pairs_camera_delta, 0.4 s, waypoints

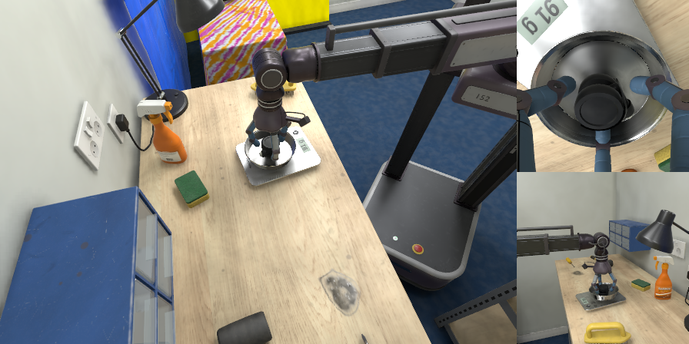R 36 -75 841, 5 61 79, -75 55 -37, 66, tips 0 -41 146, 35 21 146, -35 20 146. Camera 693, -8 -59 -80

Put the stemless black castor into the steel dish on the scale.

position x=-4 y=-30 z=-40 grip=+1 thumb thumb_x=+0 thumb_y=+0 thumb_z=+0 index index_x=+1 index_y=+0 index_z=+0 middle middle_x=+0 middle_y=+0 middle_z=+0
